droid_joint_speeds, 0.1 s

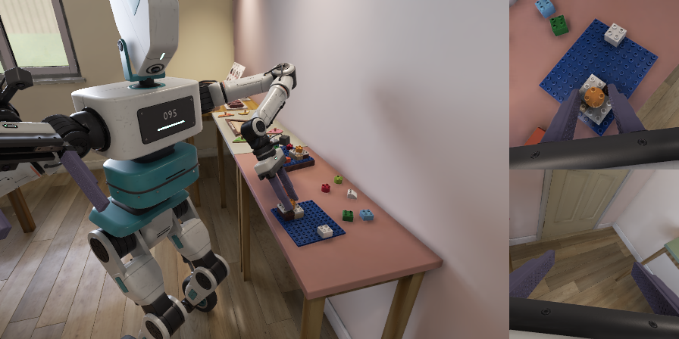R joints -18 69 78 143 -94 98 13, 357 -409 318, 82 -7 -56, 14 -94 31, 128. L joints 109 40 -119 130 -121 73 104, 459 171 54, 50 7 -86, 14 -99 0, 46. Torso joints 293. Base. Camera 775 -547 554, -48 76 -44, 85 53 0

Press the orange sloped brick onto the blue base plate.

[0.00, 0.00, 0.00, 0.00, 0.00, 0.00, 0.00, 0.00, 0.08, 0.03, 0.06, 0.02, 0.12, 0.04, -0.06, 0.64, 0.000, 0.000, 0.000, 0.00]
